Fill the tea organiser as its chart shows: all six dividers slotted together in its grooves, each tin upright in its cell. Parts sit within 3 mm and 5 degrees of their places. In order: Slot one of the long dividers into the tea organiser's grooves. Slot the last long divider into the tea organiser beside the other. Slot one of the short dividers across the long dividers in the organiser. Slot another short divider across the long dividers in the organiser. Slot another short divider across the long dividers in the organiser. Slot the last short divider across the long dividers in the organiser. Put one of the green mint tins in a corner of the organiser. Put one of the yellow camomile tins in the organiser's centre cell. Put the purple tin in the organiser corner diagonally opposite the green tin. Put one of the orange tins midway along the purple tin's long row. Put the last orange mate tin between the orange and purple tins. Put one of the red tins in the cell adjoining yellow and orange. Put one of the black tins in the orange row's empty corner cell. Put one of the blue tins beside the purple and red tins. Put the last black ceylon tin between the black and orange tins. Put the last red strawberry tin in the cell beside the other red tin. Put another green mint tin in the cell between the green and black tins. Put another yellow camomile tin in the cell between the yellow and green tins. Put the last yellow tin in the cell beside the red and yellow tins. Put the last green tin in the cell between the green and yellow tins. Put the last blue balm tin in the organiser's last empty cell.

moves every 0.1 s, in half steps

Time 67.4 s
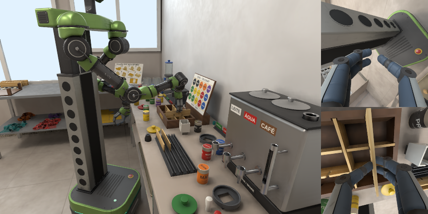C519 R533617564505598483523482404000t500491644i512507646m488507646e457574523 L413655592441576474570564531012t500515645i512486646m488486647e356568621

R498512498
R498512498
R498512498
R498512498
R498512498
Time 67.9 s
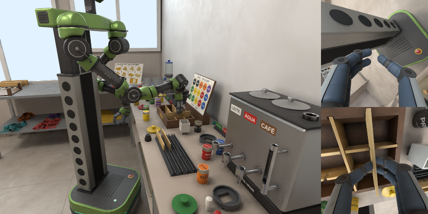C519 R533621564504599483524483404000t500491644i512507646m488507646e457574523 L413655592441576474570564531012t500515645i512486646m488486647e356568621

R498512498
R498512500
R498512500
R498512500
R498512498
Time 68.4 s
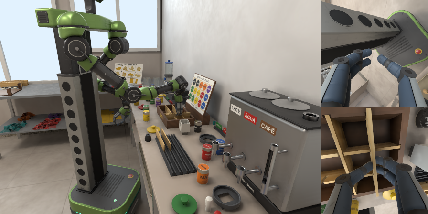C519 R533624565504599483524483404000t500491644i512507646m488507646e457574523 L413655592441576474570564531012t500515645i512486646m488486647e356568621

R498514498
R498514498
R498512498
R498512498
R498512498
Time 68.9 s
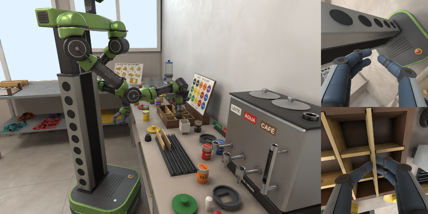C519 R533627564504599483524483404000t500491644i512507646m488507646e456574523 L413655592441576474570564531012t500515645i512486646m488486647e356568621

R498510498
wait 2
R498504500t500516492i500485493m500485493
Rt500506498i500495498m500495498
Rt500499500i500501500m500501500
R498500498t500498500i500502500m500502500
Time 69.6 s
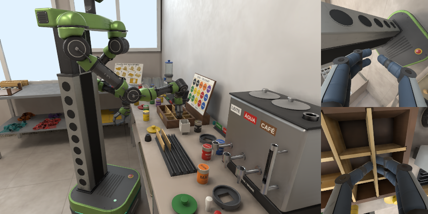C519 R533628565504599483524483404002t500490644i512509646m488509646e456574523 L413655591441577474570564531012t500515645i512486646m488486647e356568621

R498498498t500497500i500503500m500503500
R498494498
R498492498t500498500
R498488498i500502500m500502500
R498478498t500499501i500502500m500502500
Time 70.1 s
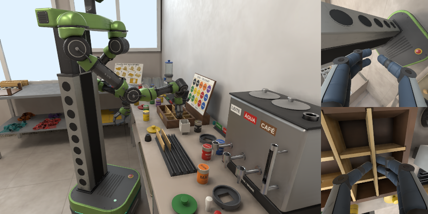C519 R533627564504599483524483404009t500486644i512512646m488512646e456574523 L413655592441576474570564531012t500515645i512486646m488486647e356568621

R497464496498502500500t500499501i500502500m500502500
R499442476496512499500t500499501m500502500
R499428452494524499500i500501500
R497432426492534499500t500499500
R495448412490542499500
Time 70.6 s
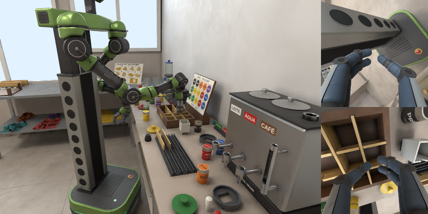C519 R533616558502598480513480403012t500485645i512514646m488514646e456576521 L413655592441576473570564531012t500515645i512486646m488486647e356568621

R492464404490546499500
R489474407490548499500
R485478409492546497500
R481482412492546497500
R480486414493546497500
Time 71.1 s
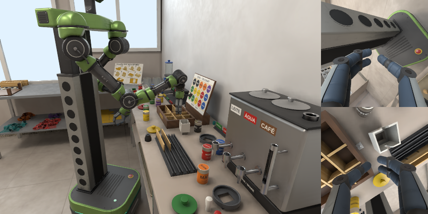C519 R531610538495596474479474406013t500484645i512514646m488514646e452581513 L413655591441576474570564531012t500515645i512486646m488486647e356568621

R478490414493548497500
R476492417493548497500
R473494421493548497500
R471498423495546497500
R467500426497546496500
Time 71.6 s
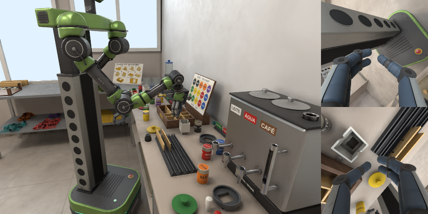C519 R526608520488596473446471421013t500484645i512514646m488514646e446586506 L413655591441576474570564531012t500515645i512486646m488486647e356568621

R465502428497546496500
R464506430497546494500
R464508434497546494500
R462512435499548494500
R461516437499548494500
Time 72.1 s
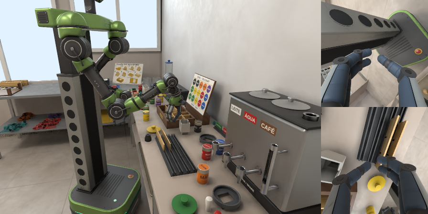C519 R518610505483596478421473445013t500484645i512514646m488514646e438592500 L413655591441576474570564531012t500515645i512486646m488486647e356568621

R459522439499546492500
R460528445499544492500
R463536451501540492500
R470540460501532494500
R478538471501524494500
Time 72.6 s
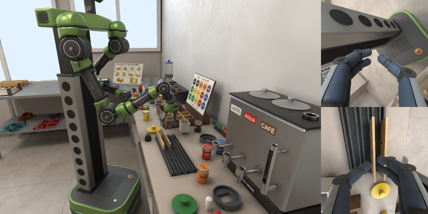C519 R510617493482597484406478473013t500484645i512514646m488514646e427597497 L413655591441577474570564531012t500515645i512486646m488486647e356568621

R488526484 L500500500
hold
hold
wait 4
R500500502
hold
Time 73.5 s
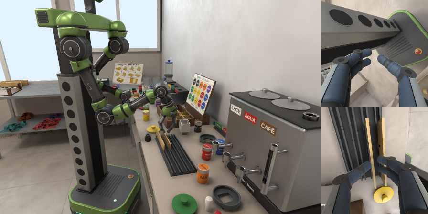C519 R509620491483597485405480478013t500484645i512514646m488514646e423598496 L413655591441577474570564531012t500515645i512486646m488486647e356568620

hold
hold
R500514500
R502528498
R502536498498502502500
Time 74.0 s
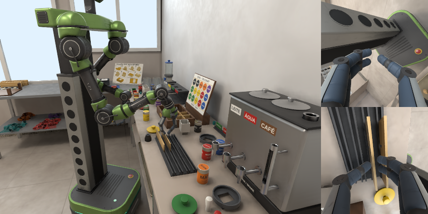C519 R510623492483597485405480478013t500484645i512514646m488514646e423598496 L413655591441577474570564531012t500515645i512486646m488486647e356568620

R502536500
R500530500
R500524500
R500514500
hold
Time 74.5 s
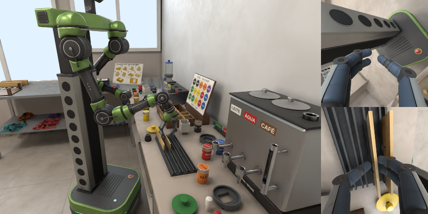C519 R510629491482597485405479479013t500484645i512514646m488514646e422598496 L413655591441577474570564531012t500515645i512486646m488486647e356568620

hold
hold
Rt500504500i500496500m500496500
hold
Rt500505500i500496500m500496500
Rt500505500i500495500m500495500
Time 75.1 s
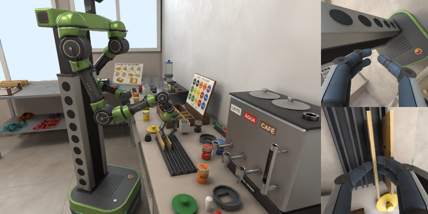C519 R510629492482597485405479479006t500488645i512511646m488511646e422598496 L413655591441577474570564531012t500515645i512486646m488486647e356568620

Rt500505500i500495500
Rt500501500i500499500m500499500
Rt500510495i500493496m500493496
Rt500519489i500485492m500485492
R498498500t500525485i500480490m500481490
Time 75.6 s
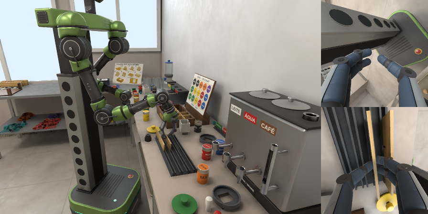C519 R510629492482597485405479479001t500491645i512509646m488509646e422598496 L413655591441577474570564531012t500515645i512486646m488486647e356568620

R498484500t500523486
R498468500m500481491
R500452500
R500440500t500522487
R501420504500498500500
